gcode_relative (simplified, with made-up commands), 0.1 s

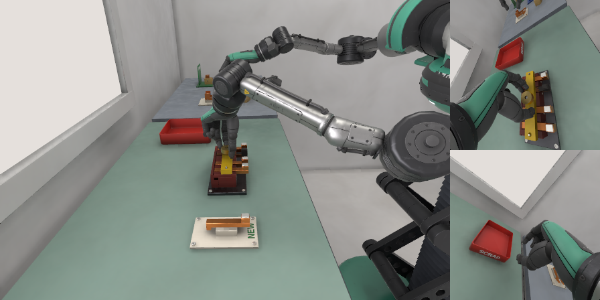R 593 -356 171, 42 -7 -90, 89 -16 43, 15, tips 15 25 124, 15 68 125, 6 44 74, -10 40 66, -21 39 60. L 606 -50 75, -1 0 -100, -33 94 1, 46, tips 15 -17 124, 24 -77 125, 6 -77 125, -10 -40 66, -21 -39 60. Base. Camera 605 601 378, 1 -90 -43, -100 1 -5

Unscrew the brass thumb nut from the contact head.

T1 G91 G1 X0.0 Y0.0 Z0.0 A0.0 B0.0 C0.0 S15.2
T2 G91 G1 X0.0 Y0.0 Z0.0 A0.0 B0.0 C0.0 S43.1
T2 M100 (thumb) 0.0 -2.6 0.0
T2 M100 (index) 0.0 2.5 0.0
T2 M100 (middle) 0.0 1.9 -0.1
